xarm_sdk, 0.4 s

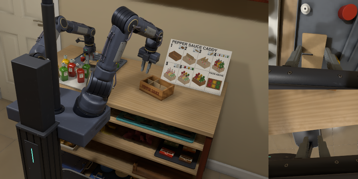R 376 -310 246, 1 15 -99, -7 -99 -15, 20. L 665 231 54, 2 0 -100, 99 13 2, 53. Base. Camera -991 -804 962, 80 32 -50, 41 -91 7
right.set_servo_cartesian([376.3, -310.1, 245.6, -171.3, 0.1, -3.8])
right.set_gripper_position(157)
left.set_servo_cartesian([664.7, 230.9, 54.0, 178.8, 0.1, 97.4])
left.set_gripper_position(408)
base.move(0.0, 0.0, 0.0)

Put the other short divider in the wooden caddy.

right.set_servo_cartesian([452.8, -250.2, 260.9, -145.8, -0.2, -13.2])
right.set_gripper_position(181)
left.set_servo_cartesian([646.1, 142.4, 104.9, 169.5, 0.3, 72.7])
left.set_gripper_position(334)
